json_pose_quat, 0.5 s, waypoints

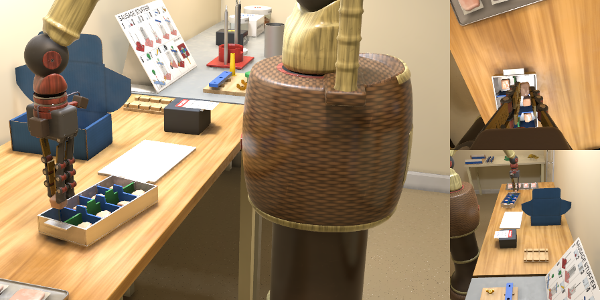R 545 343 98, 0 -2 -100, 92 -39 0, 21. Camera 51 1584 673, 11 -93 -35, -99 -13 1
{"arm": {"position": [0.545, 0.343, 0.098], "rotation": [0.006, 0.832, 0.554, -0.005], "gripper": 0.021}}

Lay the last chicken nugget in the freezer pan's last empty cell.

{"arm": {"position": [0.545, 0.342, 0.089], "rotation": [0.002, 0.832, 0.554, -0.003], "gripper": 0.020}}
